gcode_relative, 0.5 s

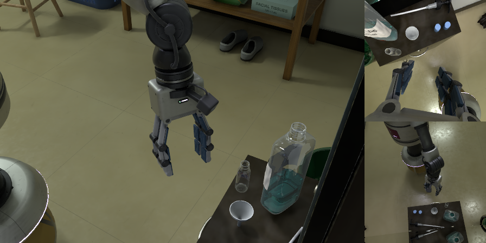R 297 521 127, 18 5 -98, 20 -98 -1, 66. Camera 791 397 654, -73 18 -66, 24 97 0

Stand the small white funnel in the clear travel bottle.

G91 G1 X66.5 Y68.2 Z-18.2 A0.5 B-6.2 C5.5 S66.1
